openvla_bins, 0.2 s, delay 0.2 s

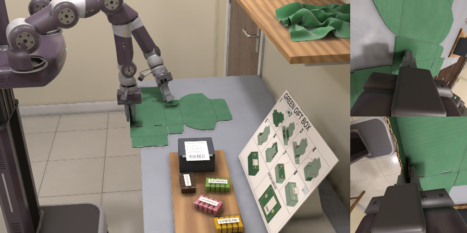R -182 4 1806, 2 87 49, 100 -6 7, 13. L -26 -78 1961, 35 93 -10, 7 -13 -99, 0. Base. Camera 1768, -2 -87 -49

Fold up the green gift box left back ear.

128 128 128 128 128 128 17 108 107 127 170 183 148 0 128 128 128
